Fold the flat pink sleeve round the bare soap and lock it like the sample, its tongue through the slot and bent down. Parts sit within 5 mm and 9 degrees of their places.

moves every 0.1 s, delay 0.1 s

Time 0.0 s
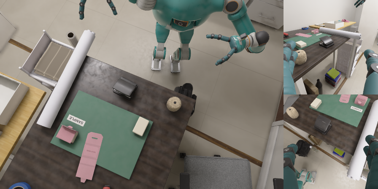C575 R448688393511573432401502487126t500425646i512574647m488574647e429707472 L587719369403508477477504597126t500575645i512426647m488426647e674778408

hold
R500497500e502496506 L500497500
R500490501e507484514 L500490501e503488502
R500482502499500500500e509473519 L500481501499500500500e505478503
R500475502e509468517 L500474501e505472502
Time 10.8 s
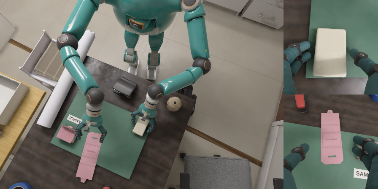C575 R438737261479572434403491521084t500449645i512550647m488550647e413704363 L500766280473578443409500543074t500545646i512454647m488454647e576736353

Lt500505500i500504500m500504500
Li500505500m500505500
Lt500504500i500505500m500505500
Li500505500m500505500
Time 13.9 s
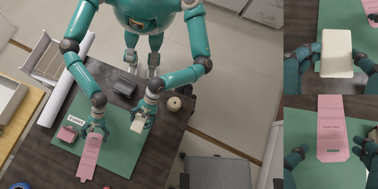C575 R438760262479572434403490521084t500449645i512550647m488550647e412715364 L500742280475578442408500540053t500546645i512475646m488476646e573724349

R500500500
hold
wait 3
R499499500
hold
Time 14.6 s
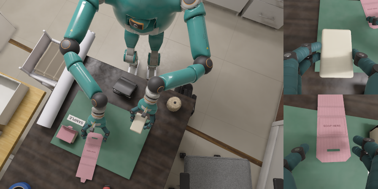C575 R438760262479572434403490521084t500449645i512550647m488550647e412715364 L499742280475578442408500540053t500546645i512475646m488476646e573724349

hold
hold
R496506496
R493512493500500499500
R494515494
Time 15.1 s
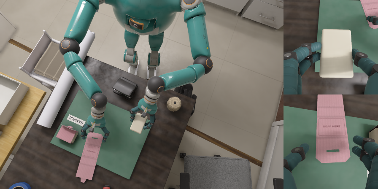C575 R437761261479572434403490521084t500449645i512550647m488550647e412716364 L499742280475578442408500540053t500546645i512475646m488476646e573724349

R497512496 L500500500
R499511498
R500510499
hold
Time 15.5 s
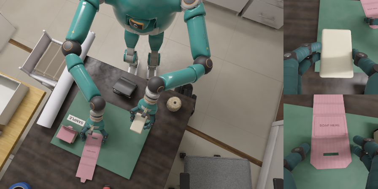C575 R436766260480572434403491521084t500450645i512550647m488551647e414718364 L499742280475578442408500540053t500546645i512475646m488476646e573724349

Rt500499500
hold
Rt500498500m500499500
Rt500504501i500496500m500496500
Rt500511500i500489500m500488500
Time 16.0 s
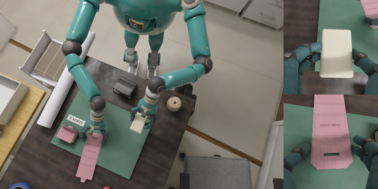C575 R436766260480572433402492521084t500450645i512550647m488551646e414718364 L500742280475578442408500540053t500546645i512475646m488476646e573724349

R499505500i500489500
Rt500511500i500490500m500488500
Ri500495500m500487500
Rt500498500i500498499m500497500
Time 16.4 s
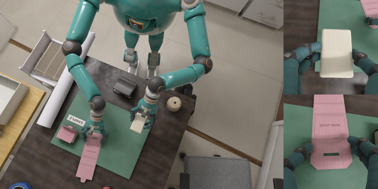C575 R436766260479572434403491521069t500457645i512538647m488548646e414718364 L499742280475578442408500540053t500546645i512475646m488476646e573724349

Rt500506499i500493499m500490500
Rt500512498i500489498m500486499
R500504501t500513499i500489499m500485500
R501504505501496500500t500512498m500483499
R503503509501491499500t500496501i500508501m500491500
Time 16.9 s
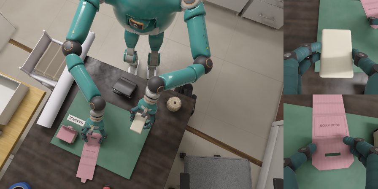C575 R435766260479572434403490520054t500466644i512528645m488545646e412718365 L499742280475578442408500540053t500546645i512475646m488476646e573724349

R503503513500486499500t500495501m500490500
R502503513500487499500t500494501m500488500
R502503508501493499500t500496501m500489500
Rm500490500
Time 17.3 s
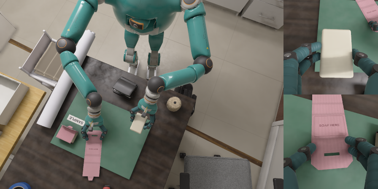C575 R436766264490572431401490504060t500461645i512536646m488540647e404718368 L499742280475578442408500540053t500546645i512475646m488476646e573724349

Rm500493500
R500500500500500500500t500503500i500498500m500496500
Rt500507499i500495500m500495499
hold
hold
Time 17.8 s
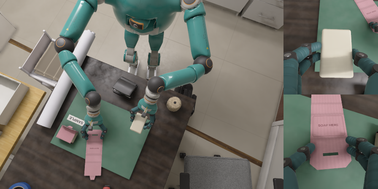C575 R436766264490572431401489503059t500461646i512534646m488540647e404718368 L500742280475578442408500540053t500546645i512475646m488476646e573724349

hold
R500501502500498499500t500504500m500495500
R501502505500495498500t500501500i500503500m500497500
R502502509501490499500t500499500i500504500m500498500
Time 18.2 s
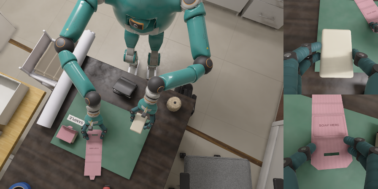C575 R436766264492572431400490501057t500463646i512532646m488542647e402718369 L499742280475578442408500540053t500546645i512475646m488476646e573724349

R503502512501485499500
R503502513502482499500m500497500
R503502513502481500500i500502500m500495500
R503502512501481500500m500494500
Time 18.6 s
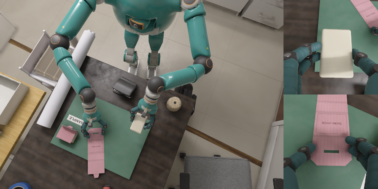C575 R438766269508573432403491479060t500462646i512536646m488542647e395717373 L499742280475578442408500540053t500546645i512475646m488476646e573724349

R503502511500481499500m500493500
R504502510501481499500m500492499
R505502510501481499500m500491499
R506502508500481499500
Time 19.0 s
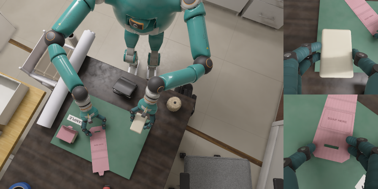C575 R439766274526574437412491453061t500461646i512537646m488541647e391717377 L499742280475578442408500540053t500546645i512475646m488476646e573724349

R506502507500481499500m500491500
R507502506501480500500t500502500m500491500
R508502505501480500500m500490500
R509502505501481500500m500490499
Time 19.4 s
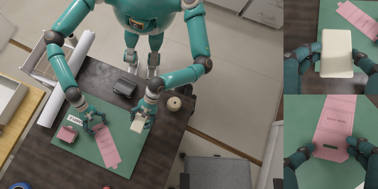C575 R442766276542574447429491431061t500460646i512537646m488539647e391719377 L499742280475578442408500540053t500546645i512475646m488476646e573724349

R509502504501481500500t500504499
R510502504501481500500m500490499
R511502503501482500500t500505499
R510502502501485500500t500506500m500490499
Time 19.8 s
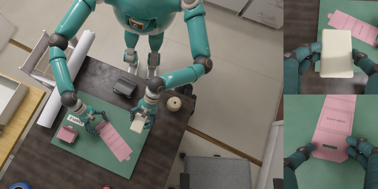C575 R445766278554574460450491414062t500459645i512537646m488539647e397721373 L499742280475578442408500540053t500546645i512475646m488476646e573724349

R508502502501488500500m500489499
Rt500507500
R503502501t500508499
hold
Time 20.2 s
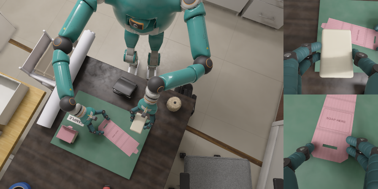C575 R448766279558575468461491408061t500459646i512537646m488539647e401721371 L499742280475578442408500540053t500546645i512475646m488476646e573724349

Rm500488498
Rt500503499i500506500m500494499 L499500499
Rt500493500i500514500m500504500 L494500494500501500500
R502501501t500489500i500515500m500507500 L487499488500502500500
Rt500488500m500510500 L481499483500503500500
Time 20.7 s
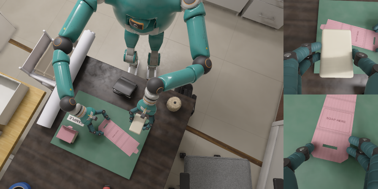C575 R448766279558575468461491408072t500455646i512547647m488540647e401721371 L497742277475578443409500541053t500546645i512475646m488476646e570723348

R500500500500499500500i500505500m500511500 L477499480500503500500
R500499500m500510500 L480500482500503500500
R500496500m500507500 L485499486499502500500
R500492500m500503500 L493499493499501500500
